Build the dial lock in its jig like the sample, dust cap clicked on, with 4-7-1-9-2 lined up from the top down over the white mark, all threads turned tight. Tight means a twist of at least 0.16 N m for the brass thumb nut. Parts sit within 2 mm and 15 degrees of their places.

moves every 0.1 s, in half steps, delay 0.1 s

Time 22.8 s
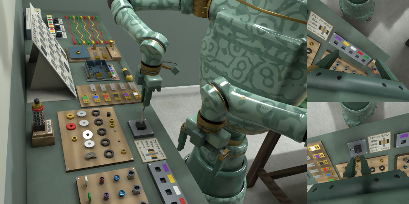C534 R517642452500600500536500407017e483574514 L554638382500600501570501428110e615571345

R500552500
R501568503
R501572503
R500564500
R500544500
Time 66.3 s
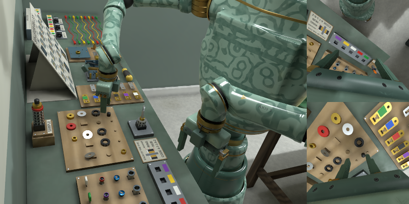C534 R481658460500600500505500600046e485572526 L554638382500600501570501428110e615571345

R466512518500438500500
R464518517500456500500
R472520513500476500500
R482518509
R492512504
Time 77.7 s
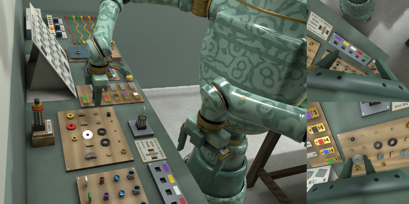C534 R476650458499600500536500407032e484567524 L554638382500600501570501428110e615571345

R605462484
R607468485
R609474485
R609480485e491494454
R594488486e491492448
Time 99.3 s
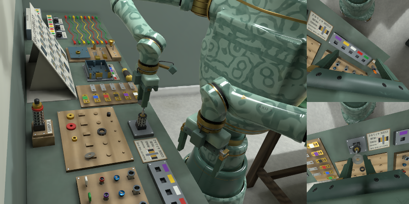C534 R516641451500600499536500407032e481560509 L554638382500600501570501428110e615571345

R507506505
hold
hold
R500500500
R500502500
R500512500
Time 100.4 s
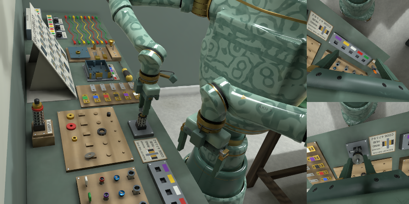C534 R517651452500600500536500407032e481566507 L554638382500600501570501428110e615571345

R500516500
R500506500500500500530
hold
hold
hold
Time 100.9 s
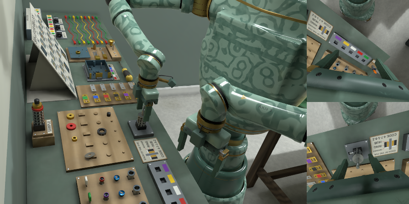C534 R517654452500600500536500407062e482568507 L554638382500600501570501428110e615571345

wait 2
R484494492
R462488482
R434488471
R414492461500500500470
R401500455
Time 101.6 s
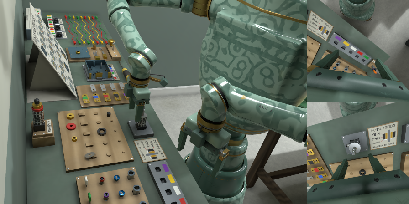C534 R507653447500600500536500407058e481566507 L554638382500600501570501428110e615571345

R398504452
R400510452
R400514452
R400520452
R402524453
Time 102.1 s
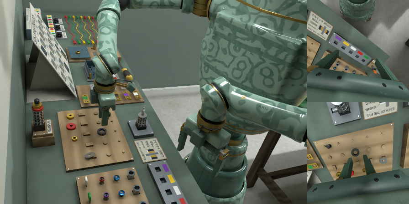C534 R480655435501600500536500407032e482567501 L554638382500600501570501428110e615571345

R413528457
R430530465
R453526477
R474520489
R491514497
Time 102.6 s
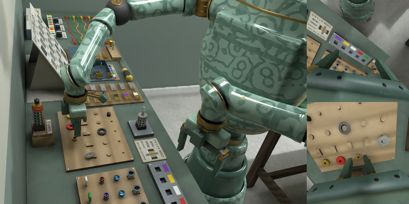C534 R462662426501600500536500407032e484575488 L554638382500600501570501428110e615571345

R496508499
R500502500
hold
hold
hold
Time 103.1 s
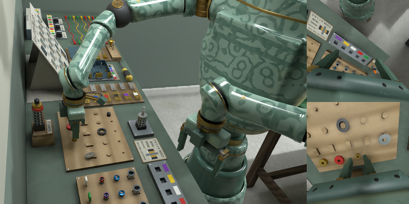C534 R461663426500600500536500407032e485577486 L554638382500600501570501428110e615571345

R500516500
R498530499
R500532500
R500522500
R502512501
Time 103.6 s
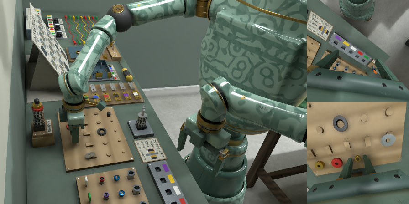C534 R461669426500600500536500407032e486580484 L554638382500600501570501428110e615571345

hold
hold
R500498500500500500468
hold
hold
hold
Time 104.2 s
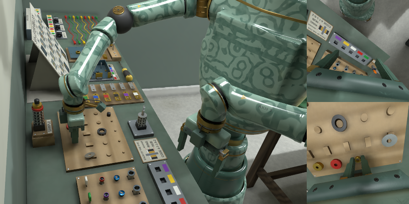C534 R461670425500600500536500407017e487581484 L554638382500600501570501428110e615571345

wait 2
R503480503e492480506
R509456505
R525436513
R547428523
R569428533
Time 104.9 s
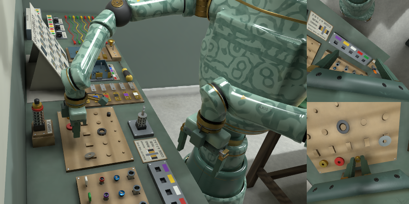C534 R463662426500600500536500407017e484574488 L554638382500600501570501428110e615571345

R585434541
R594444546
R598452547
R600460548
R602466548
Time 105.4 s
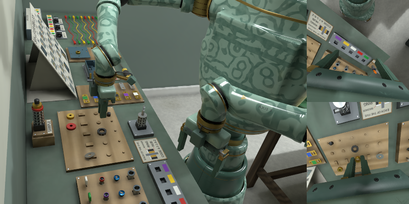C534 R485646437499600500536500407017e481563503 L554638382500600501570501428110e615571345

R606472550
R603478551e500482517
R590488544
R573496534
R548504521
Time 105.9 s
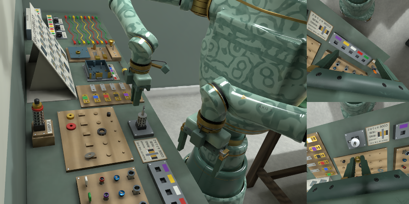C534 R510640449499600500536500407017e481558510 L554637382500600501570501428110e615571345

R524508510
R509506505
hold
R502500501
hold
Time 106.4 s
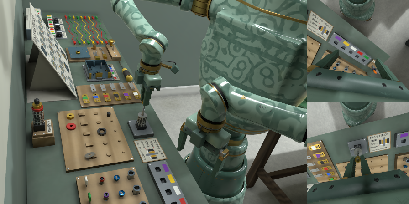C534 R517641452500600500536500407017e481559509 L554638382500600501570501428110e615571345

R500502500
R500508500
R500518500
R502526501
R502530501
R500538500
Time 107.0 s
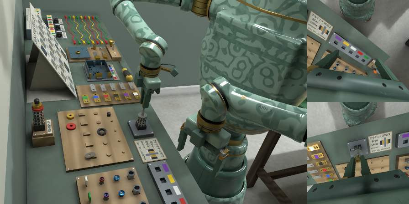C534 R517644452500600500536500407017e481562508 L554638382500600501570501428110e615571345

R499542502
R499536502
R502522501
R502510501
R500502500499500502540
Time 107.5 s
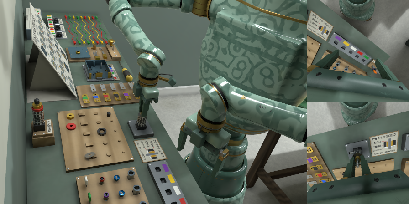C534 R517653452500600500536500407017e481567507 L554638382500600501570501428110e615571345

R500500500500500500540
R500498500500500500540
R502498501500500500513
hold
hold
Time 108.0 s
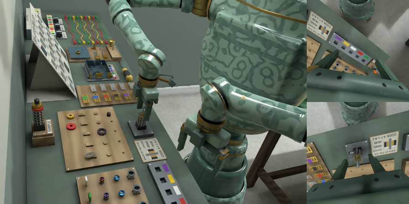C534 R517654452500600500536500407062e482567506 L554638382500600501570501428110e615571345

R500500500
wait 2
R483492494
R462488487
R436490476500490500500
R419498470500474500484
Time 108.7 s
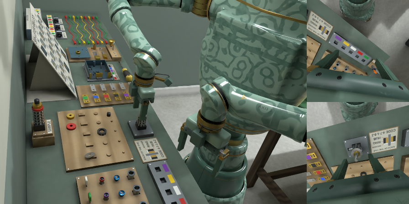C534 R512652450500600500537500407062e481566507 L554638382500600501570501428110e615571345

R418506469500452500500
R427512472500434500500
R433518474500422500500
R436524478500422500500
R442530478500438500500
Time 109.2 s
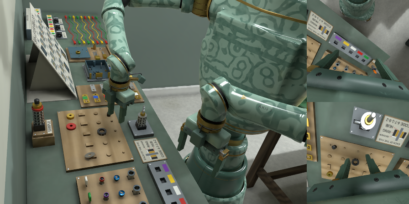C534 R492656442500600500578500438046e481567506 L554638382500600501570501428110e615571345

R449536482500456500500
R466532488497476501500
R483522494
R496512499
R500506500
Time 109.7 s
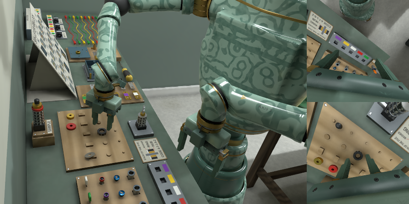C534 R482663439500600500592500461046e482572502 L554638382500600501570501428110e615571345

hold
R500500500
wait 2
R500516500
R500530500
R502532501
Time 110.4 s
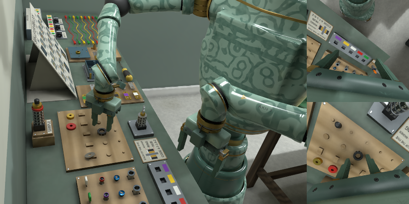C534 R482665439500600499592500461046e482573502 L554638382500600501570501428110e615571345

R500520500
R502510501
hold
hold
R500500500502500501460
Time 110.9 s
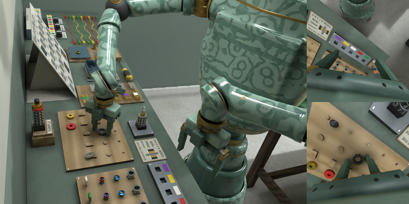C534 R482670439500600499592500461046e483576500 L554638382500600501570501428110e615571345

R500500500502500501460
R500500500500500500468e499494497
hold
hold
hold
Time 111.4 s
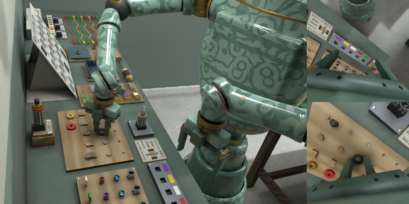C534 R482670439500600500592500461031e483576500 L554638382500600501570501428110e615571345

R502482501
R506462502500502500500
R515438505500514500500
R530426512500526500500
R547422518500538500500
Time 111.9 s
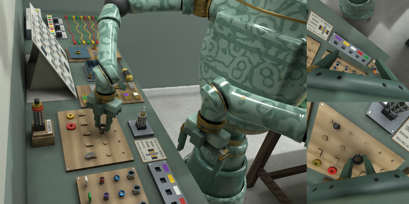C534 R483663439500600500590500457031e482572502 L554638382500600501570501428110e615571345

R562426524501548498500
R575434528501552498500
R582442533501552498500
R586454534500546500500
R586464534503538499500e499476502
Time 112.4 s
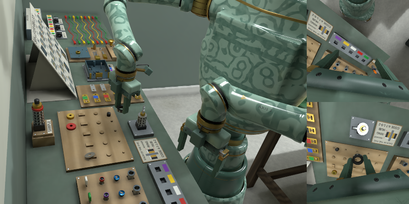C534 R500645445500600499566500425031e481562510 L554638382500600501570501428110e615571345

R575480528503524499500e499482491
R559492521
R536504513
R518508509
R507506505
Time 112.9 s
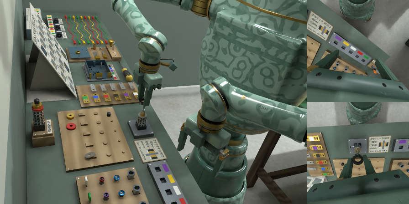C534 R516640451500600500551500414031e481558509 L554638382500600501570501428110e615571345

hold
hold
R500516500
R500534500
R502544501
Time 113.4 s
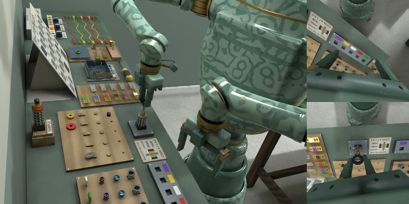C534 R517642452500600500551500414031e481560508 L554638382500600501570501428110e615571345

R502544501
R502534501
R500524500
R500516500
R500514500
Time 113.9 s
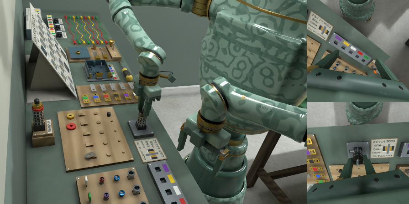C534 R517652452500600500551500414031e481566506 L554638382500600501570501428110e615571345

hold
R500502500500500500531
hold
hold
hold
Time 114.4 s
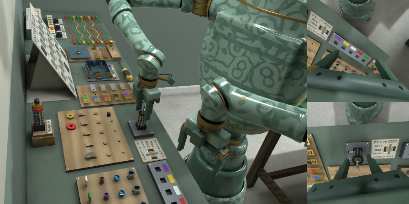C534 R517654452500600500551500414062e481567506 L554638382500600501570501428110e615571345

hold
hold
R486494491
R467490478499498502500
R444490459497486503500
R432494446496472505484
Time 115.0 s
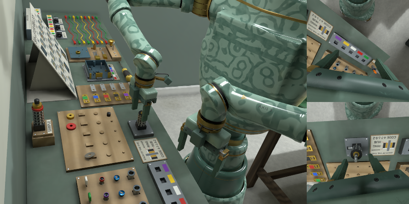C534 R512653448499600500553500415062e481566506 L554638382500600501570501428110e615571345

R433498445493450508500
R443502450490432509500
R454504456488424511500
R459504460486422510500
R463506461485420507500e500508511
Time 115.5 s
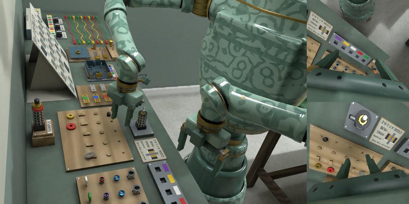C534 R497653435495599490588500453046e481567503 L554638382500600501570501428110e615571345

R466506463483422505500e500508511
R468506463482422502500e501510509
R468508463481422500500
R468508463482420498500
R471510462482420496500
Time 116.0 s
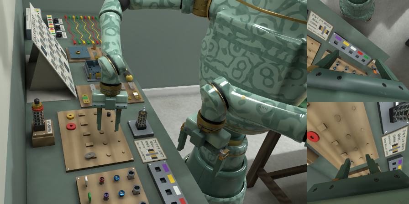C534 R488655425505596474598500521046e482569505 L554637382500600501570501428110e615571345

R468512459483420494500
R465516456486424493500
R462520453489442494500
R462526453493462495500
R474524465496482499500
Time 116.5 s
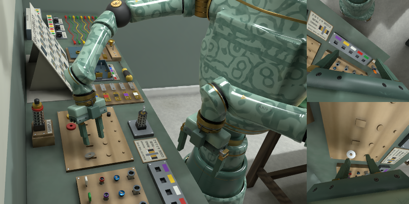C534 R478660414528592472568501574046e484579494 L554638382500600501570501428110e615571345

R488518479
R495510490499498502500
R499506497
R500504500
hold
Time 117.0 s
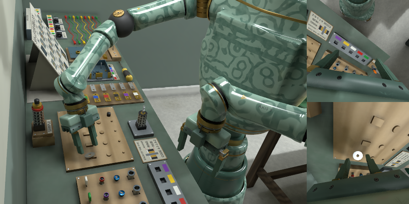C534 R476663410530591473563502578046e488584484 L554638382500600501570501428110e615571345

hold
hold
R503512497504502501500
R509526493505502504500
R511528493
R506520494
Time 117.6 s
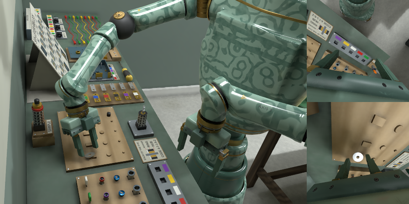C534 R476666409529592475564501577046e489585482 L554638382500600501570501428110e615571345

R503510499
R502504501
hold
R500500500500500500460
R500500500500500500460
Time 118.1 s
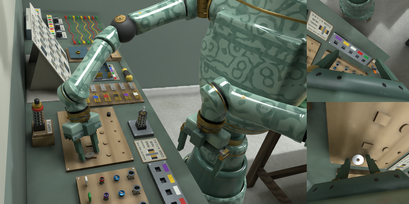C534 R477669408528593475564501577046e490587481 L554638382500600501570501428110e615571345

R501500498500500500467
R501500498
hold
hold
hold
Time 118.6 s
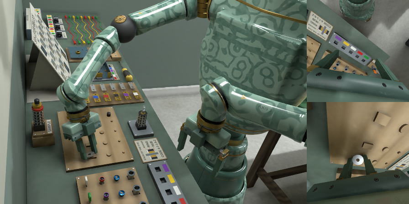C534 R477669408529593475564501577032e490587480 L554638382500600501570501428110e615571345

R501482503
R502464507499504502500
R509444518503522503500e468448548
R520436528507542505500
R532440537509560505500
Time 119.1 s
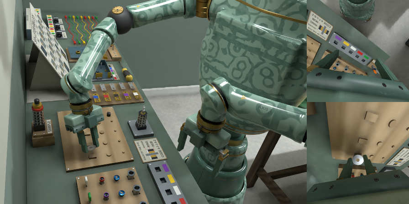C534 R478661410524593474571501570032e487582486 L554638382500600501570501428110e615571345

R537452540511570506500
R536460542513574505500
R534466542513576505500
R534472542514576503500
R536476542515578501500e497460501
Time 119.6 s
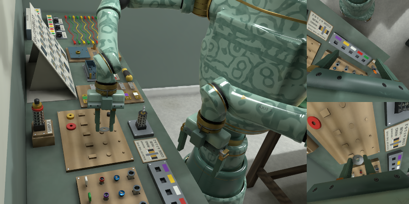C534 R487650421503597475599501514032e481566499 L554638382500600501570501428110e615571345

R536478542516576497500e499466497
R536478542514576496500e500470494
R540480544515576495500e500474494
R541482546513576494500e500472494
R545482547512576491500
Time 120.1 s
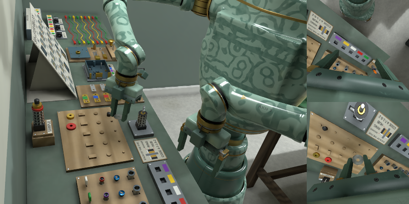C534 R497644432493599489585500448032e481557499 L554638382500600501570501428110e615571345

R552482552510576489500
R560482559508574488500
R564486565508566490500
R560494559505540493500
R549500547503516497500e498514525
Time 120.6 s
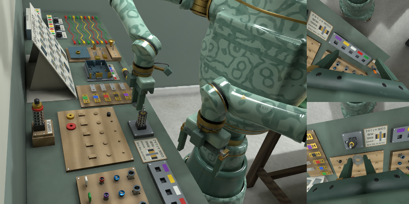C534 R512640446499600499539500408032e481552502 L554637382500600501570501428110e615571345

R532506530e498524518
R516508514
hold
R502502501
hold
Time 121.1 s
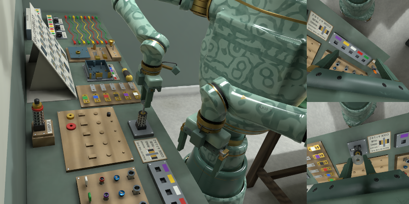C534 R518642452500600500536500407032e481555506 L554638382500600501570501428110e615571345

hold
R497510501
R497524501
R499532502
R500534500
R500532500
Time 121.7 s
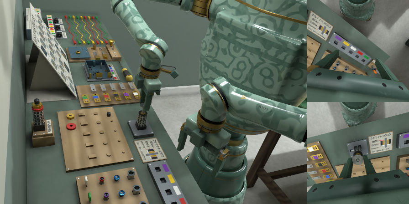C534 R517646452500600500536500407032e481558505 L554638382500600501570501428110e615571345

R502526501
R500514500
R500504500500500500530
hold
hold
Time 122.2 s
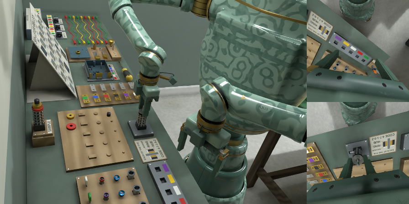C534 R517652452500600500536500407034e481562504 L554638382500600501570501428110e615571345

hold
hold
hold
R482494496
R457490489
R428492483
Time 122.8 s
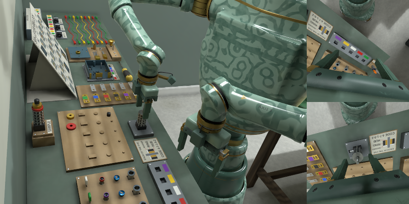C534 R515651451500600500536500407062e481561504 L554638382500600501570501428110e615571345

R405496480500500500486
R391504479
R386510479
R386514481
R390518483
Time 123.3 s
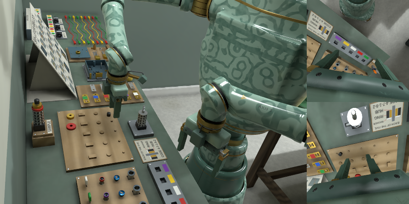C534 R488652446500600500536500407048e481560508 L554638382500600501570501428110e615571345

R389524484
R391530485
R402532485
R417534488
R445530493
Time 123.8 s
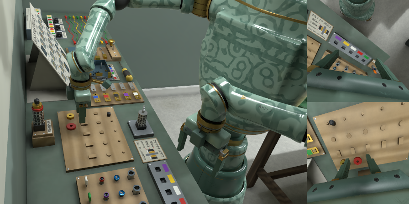C534 R461659442500600500536500407048e481567502 L554638382500600501570501428110e615571345

R470522496
R488514498
R498508499
R501502498500500500500
hold
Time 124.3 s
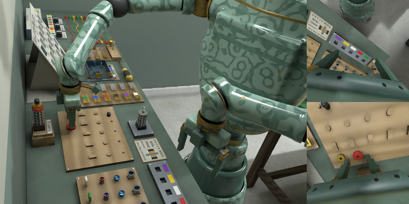C534 R455664441500600500536500407048e482572497 L554638382500600501570501428110e615571345

R502500501
hold
R502502501
R500514500
R500528500e505512487
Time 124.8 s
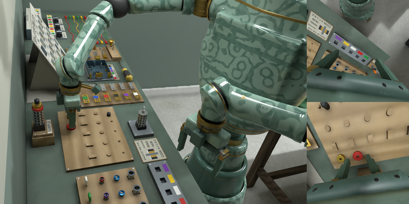C534 R455664441500600500536500407048e482572497 L554638382500600501570501428110e615571345

R500532500
R499522502
R499510502
R502502501
R502500501
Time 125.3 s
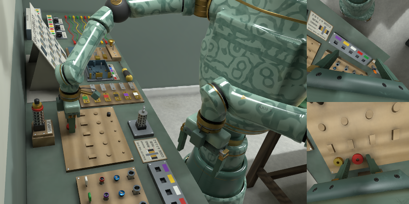C534 R455670441500600500536500407048e483575494 L554638382500600501570501428110e615571345

R502500501500500500460
R499500502500500500460
R500498500500500500463
hold
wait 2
R502482501
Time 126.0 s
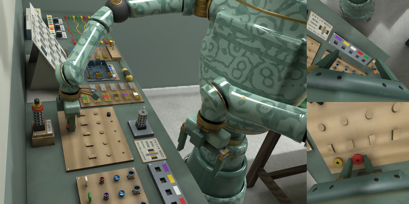C534 R455670441500600500536500407033e483575494 L554638382500600501570501428110e615571345

R506462502
R523444506
R544434509
R564432512
R580438513
